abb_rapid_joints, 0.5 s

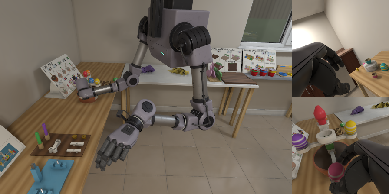R joints 15 -1 69 -50 -96 162, 467 -428 121, 42 -52 -74, -83 -56 -8, 54, tips 15 12 124, 24 81 125, 5 82 125, -11 40 63, -27 38 58. L joints -14 14 120 -46 -55 68, 452 422 295, 55 33 -77, -52 -59 -62, 41, tips 15 -19 124, 23 -75 126, 5 -74 125, -11 -40 66, -27 -38 59. Torso joints 622. Base. Camera 494 799 733, -36 -80 -48, -92 39 4
T_ROB_R: MoveAbsJ [14.7,-0.6,69.4,-49.5,-95.7,162.4], vmax, fine, tool0;
T_ROB_R: g_MoveTo 54.1;
T_ROB_R: Set_thumb [15.1,12.1,124.3];
T_ROB_R: Set_index [23.6,80.7,125.0];
T_ROB_R: Set_middle [5.0,81.8,125.3];
T_ROB_R: Set_ring [-11.4,40.4,63.3];
T_ROB_R: Set_little [-27.1,37.7,57.6];
T_ROB_L: MoveAbsJ [-14.2,14.1,120.4,-45.7,-54.6,68.3], vmax, fine, tool0;
T_ROB_L: g_MoveTo 40.6;
T_ROB_L: Set_thumb [14.9,-19.0,124.4];
T_ROB_L: Set_index [23.0,-74.7,125.8];
T_ROB_L: Set_middle [5.0,-74.4,125.3];
T_ROB_L: Set_ring [-11.3,-40.3,65.7];
T_ROB_L: Set_little [-27.1,-37.7,59.3];
Set_torso [621.7];
Set_base [0.0,0.0,0.0];

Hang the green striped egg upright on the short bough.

T_ROB_R: MoveAbsJ [14.1,-1.2,71.6,-50.2,-96.8,161.4], vmax, fine, tool0;
T_ROB_R: g_MoveTo 54.8;
T_ROB_R: Set_thumb [15.1,11.9,124.3];
T_ROB_R: Set_index [24.0,80.8,125.1];
T_ROB_R: Set_middle [5.0,82.1,125.2];
T_ROB_R: Set_ring [-11.4,40.6,65.8];
T_ROB_R: Set_little [-27.1,37.8,59.4];
T_ROB_L: Set_thumb [14.8,-19.1,124.4];
T_ROB_L: Set_index [23.1,-75.5,125.9];
T_ROB_L: Set_middle [5.0,-75.0,125.2];
T_ROB_L: Set_ring [-11.5,-40.3,65.8];
T_ROB_L: Set_little [-27.2,-38.0,59.2];
Set_base [-0.2,-0.2,0.0];
